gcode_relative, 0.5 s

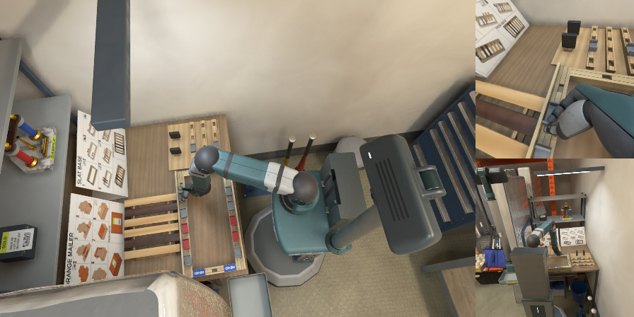R 576 -147 66, 56 44 -70, 3 -86 -51, 0, tips 14 34 125, 17 51 124, 7 44 67. Base. Camera 266 345 1640, 1 -41 -91, -100 5 -3

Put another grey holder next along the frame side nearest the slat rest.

G91 G1 X-0.6 Y2.6 Z-2.1 A0.2 B-0.2 C0.2 S0.4
M100 (thumb) 1.4 3.9 -1.2
M100 (middle) 0.0 -0.1 -0.6
